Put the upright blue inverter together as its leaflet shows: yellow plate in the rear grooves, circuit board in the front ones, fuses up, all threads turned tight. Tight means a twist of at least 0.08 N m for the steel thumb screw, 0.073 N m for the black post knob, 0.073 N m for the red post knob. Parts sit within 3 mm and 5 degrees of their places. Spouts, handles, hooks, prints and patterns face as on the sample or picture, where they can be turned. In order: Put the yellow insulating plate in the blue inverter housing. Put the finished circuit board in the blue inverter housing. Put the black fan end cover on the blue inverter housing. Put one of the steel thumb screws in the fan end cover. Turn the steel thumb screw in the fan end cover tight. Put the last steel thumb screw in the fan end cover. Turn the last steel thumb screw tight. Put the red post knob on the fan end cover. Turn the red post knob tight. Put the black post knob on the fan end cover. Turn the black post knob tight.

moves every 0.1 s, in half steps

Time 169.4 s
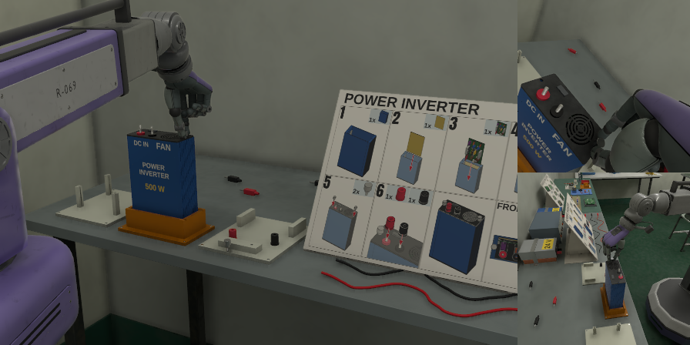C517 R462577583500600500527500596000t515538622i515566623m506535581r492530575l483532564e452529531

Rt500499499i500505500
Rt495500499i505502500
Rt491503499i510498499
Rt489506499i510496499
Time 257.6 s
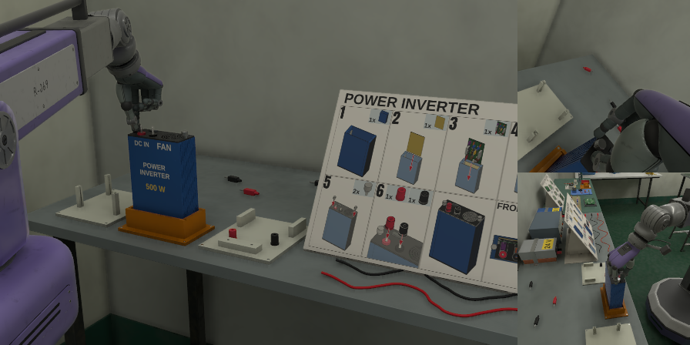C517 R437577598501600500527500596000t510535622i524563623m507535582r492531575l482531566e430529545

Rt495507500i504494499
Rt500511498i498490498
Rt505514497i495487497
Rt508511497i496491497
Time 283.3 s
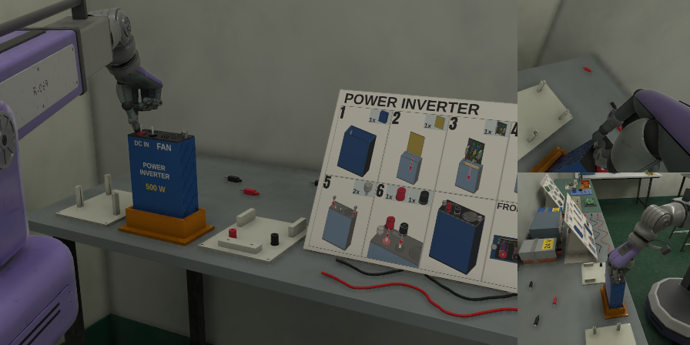C517 R437577598501600500527500596000t510539622i523558622m506536581r492530574l482532564e430529545

Rt508513494i497493497
Rt509513494i497492497
Rt508514494i497490497
hold
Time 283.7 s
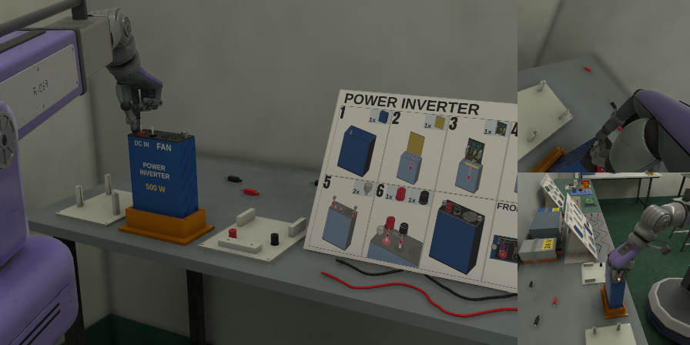C517 R437577598501600500527500596000t516539622i517561622m506535581r492530574l482532564e430529545

hold
Rt499500499i499502500
Rt499497499i499505500
Rt499496499i499506500
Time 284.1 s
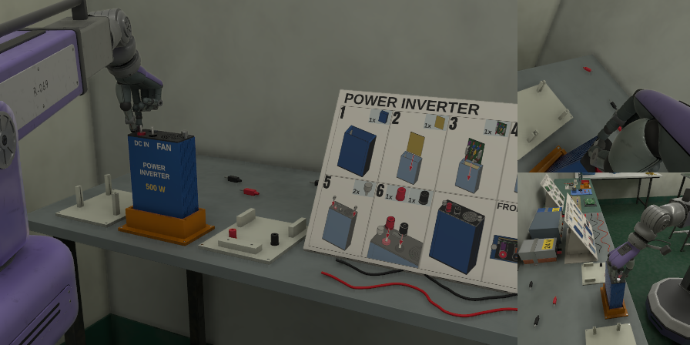C517 R437577598501600500527500596000t517537621i516564622m506534581r492530574l482532564e430529545

Rt497497499i501504500
Rt493499500i506501500
Rt489503500i510497500
Rt489505500i510495500
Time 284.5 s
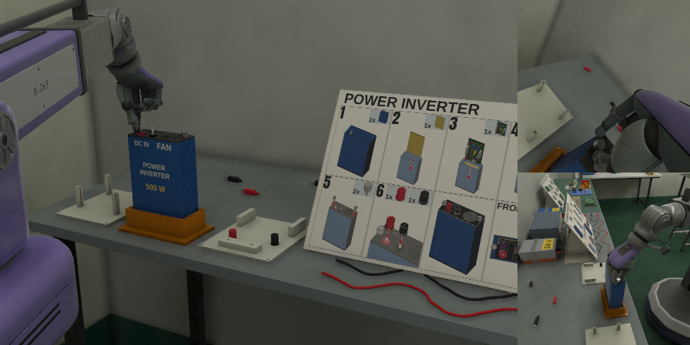C517 R437577598501600500527500596000t508537621i524565622m506534581r492530574l482532564e431529545

Rt493506500i505494500
Rt501509499i499492499
Rt506513497i495488497
Rt508515496i495488497
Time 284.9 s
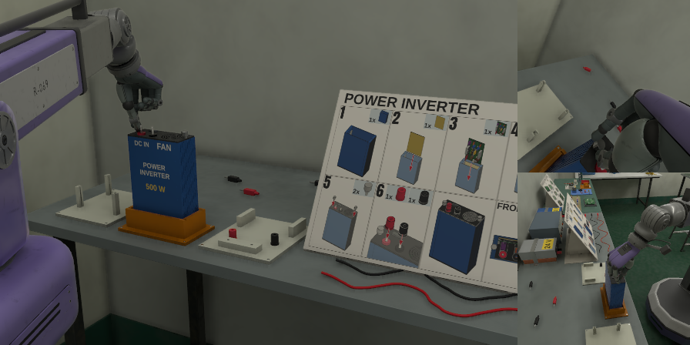C517 R437577598501600500527500596000t507540622i524557621m506536581r492530574l482532564e430529545

Rt509511497i497494498
hold
Rt509512495i498494497
Ri497493497
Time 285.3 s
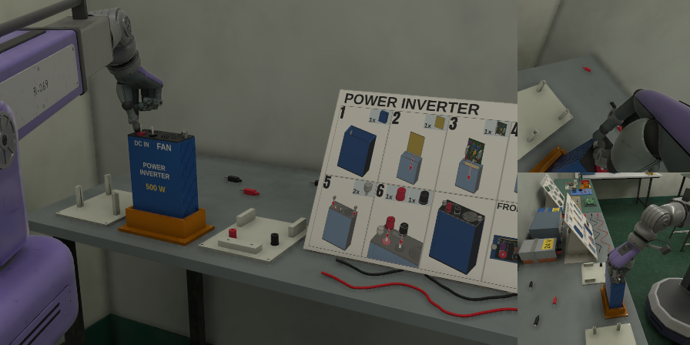C517 R437577598501600500527500596000t511539622i522559621m506536581r492530574l482532564e430529545

Rt508513494i496491497
Rt508513494
Rt507514494i498489497
hold
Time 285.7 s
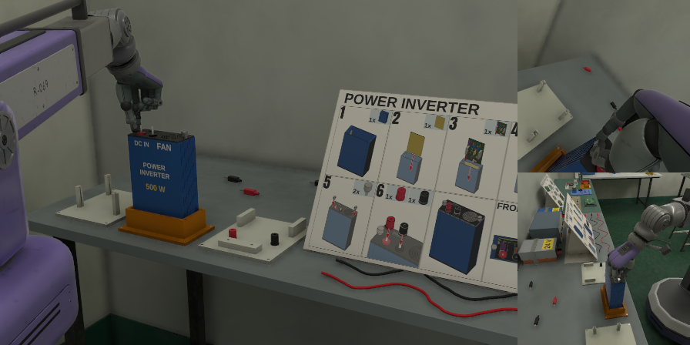C517 R437577598501600500527500596000t516539622i517561622m506535581r492530574l482532564e430529545

Rt505514494
Rt501510495i501491497
Rt500502497i500500499
Rt500496499i499506500
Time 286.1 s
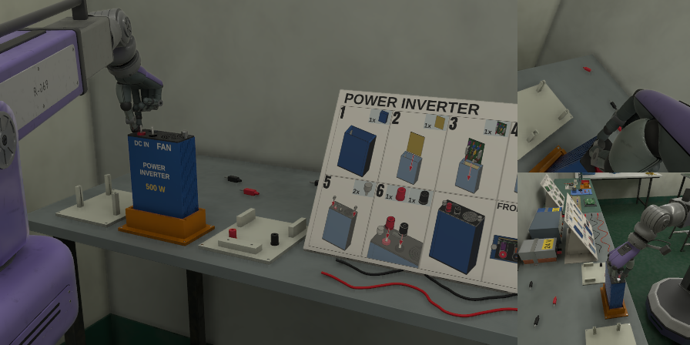C517 R437577598501600500527500596000t516538621i516563622m506534581r492530574l482532564e430529545

hold
Rt500497500
Rt499499500
Ri500501500
Rt500499500i500499500
Rt500498501m500501503r500500502l500500503
Rt499497501i500498500m500501505r499501503l500501505
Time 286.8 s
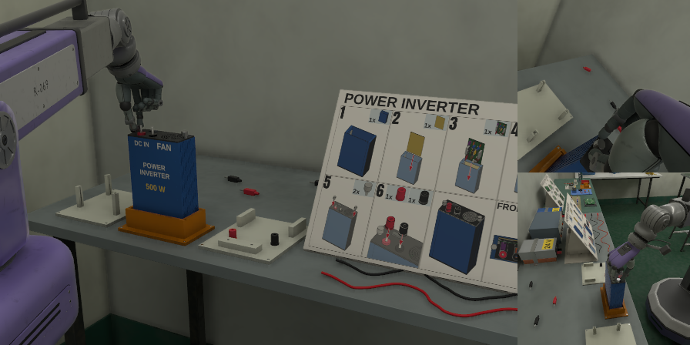C517 R437577598501600500527500596001t516534621i515566622m506535581r492530575l482532565e430529545

Rt499497501i500496500m500501505r499501503l500501505
Ri500496500m500501503l500501502
Rl500500502
Ri500499500
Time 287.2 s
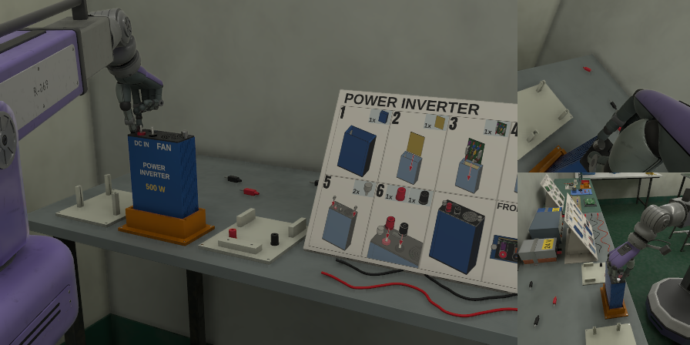C517 R437577598501600500527500596003t515531622i516563622m506536586r491531578l482532570e430529545

Rt500501500i500506501
Rt500504500
Rt500505500
Rt500505500
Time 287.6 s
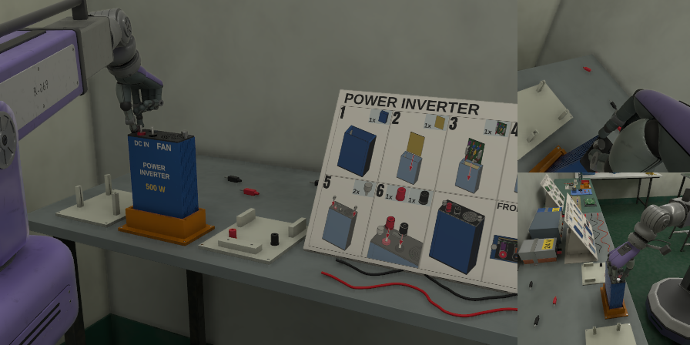C517 R437577598501600500527500596002t515535622i516569623m506536586r491531579l482532570e430529545

Rt499504500i499501500
Rt499504500
hold
Rt501502499i501494500
Rt501506497i501489499m500499497r500499496l501500498
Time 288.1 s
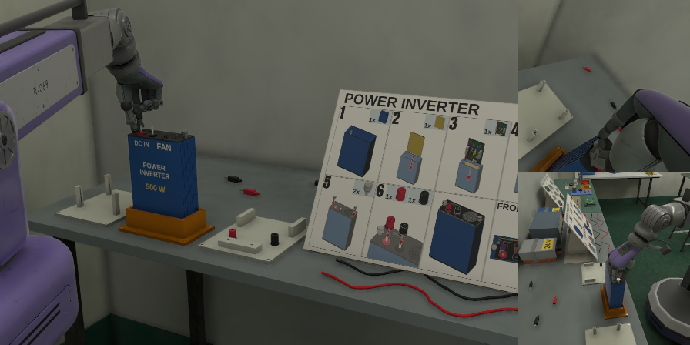C517 R437577598501600500527500596000t515538622i515566623m506536586r491531579l482532570e430529545

Rt501510495i502486497m500498496l501499496
Rm500498496r501499496
Rt501512496i501490498m500498496r501499496l501499496
Rm500498496r500499496l501500496
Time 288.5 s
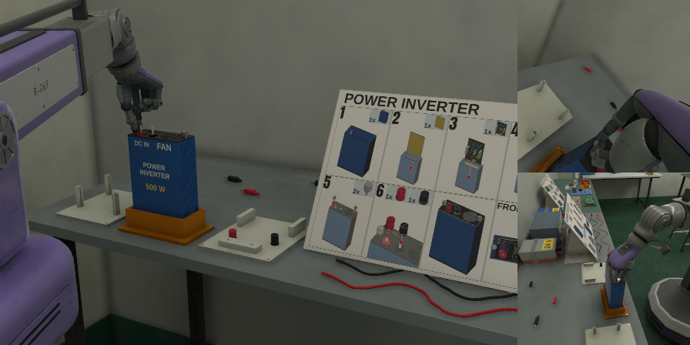C517 R437577598501600500527500596000t515539621i516562622m506534582r492530574l483531565e430529545

Rm500499496r500499496l501500496
Rm500499496r500499496l501500496
Rm500499496r500499496l501500496
Rm500499496r500499496l500500496
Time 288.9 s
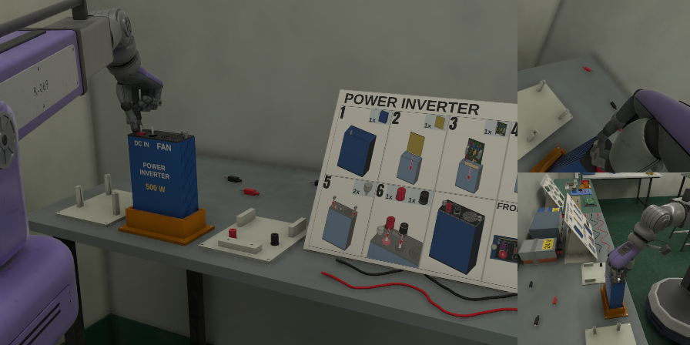C517 R437577598501600500527500596000t515539622i516561622m506533577r492529568l484531558e430529545

Rm501499496r500499496
Rm501499496r500500496
Rm500499496
hold
Rm500500497r500500497
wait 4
Rt501508497i501491498m500500502r500500502l500500501
Rt500497500i500503501m500501503r500500503l500500503
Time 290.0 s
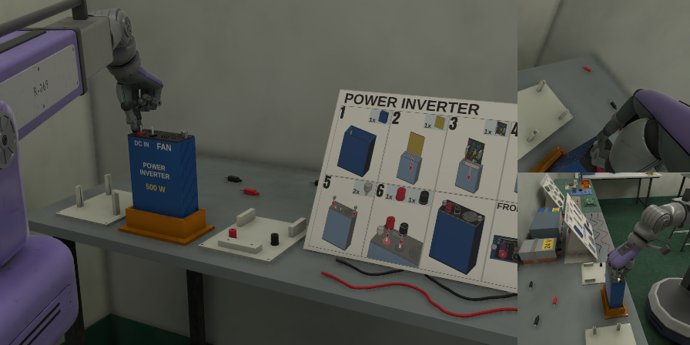C517 R437577598501600500527500596000t515538622i516562622m507532572r492528566l483531557e430529545

Rt499495500i501505501m500501504r500501504
Rt496497500i504504501m500501504r500501504l500500503
Rt492500500i508500501m500501504l500500503
Rt490504500i510496500r500500503
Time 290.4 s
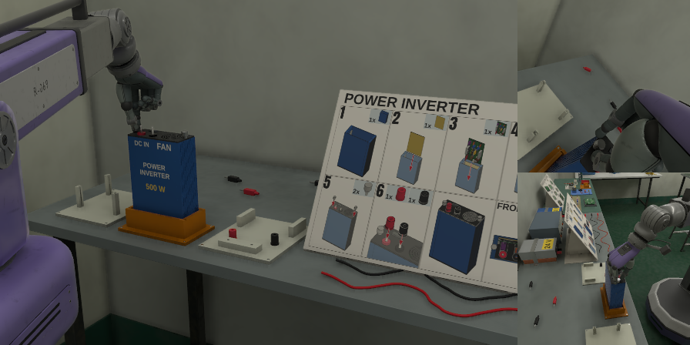C517 R437577598501600500527500596000t511535622i522565623m507534577r492529570l483531561e430529545

Rt492506500i507494499m500500502l500501502
Rt496508499i502493498m500500502r500500502l500501502
Rt501511498i496490498
Rt505514496i494488496m500500502r500501501
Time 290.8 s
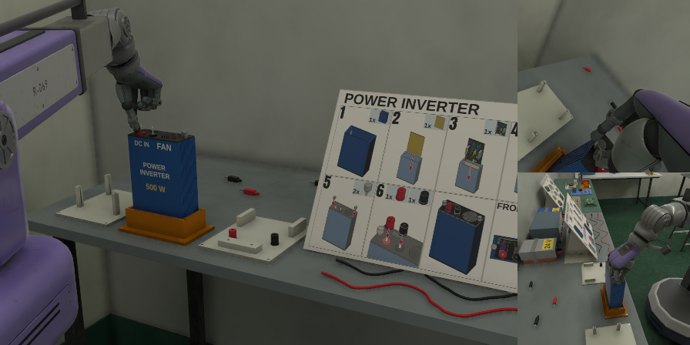C517 R437577598501600500527500596000t510539623i524555621m507535578r492529572l483532563e430529545

Rt507511497i496493498r500501501l500500501
Rt507511497
Rt507511496i498495498l500500501
Rt506512495i498494498m499499502r500500501
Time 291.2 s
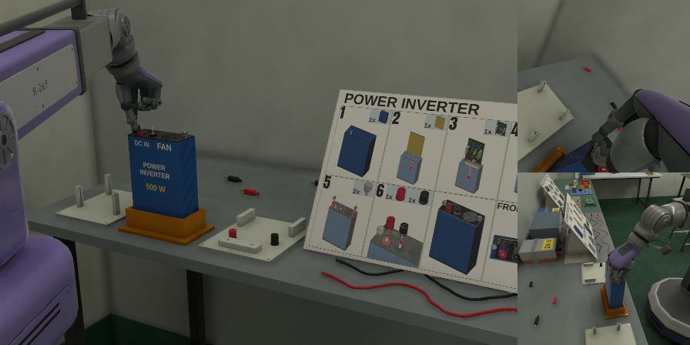C517 R436577598501600500527500596000t513539623i522556621m507535578r492530573l483532564e430529545

Ri497493498
Rt506513494i497492497
Rt505513494i497491497m500500502
hold
